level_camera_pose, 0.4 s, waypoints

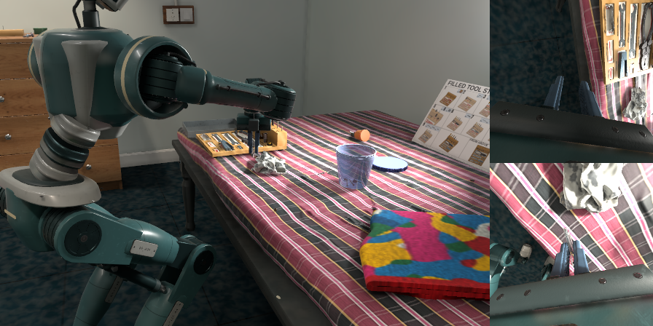R 29 468 1412, -1 100 0, 100 1 -3, 9. L -317 393 1642, 23 94 26, 97 -22 -6, 28. Base. Camera 575, 0 34 94, 100 0 0
R507617603499600500600501497009 L421598660523594526597478494028 B500500500

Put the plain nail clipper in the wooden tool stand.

R508617603499600500600501497000 L421598660522594525597479494028 B505511513
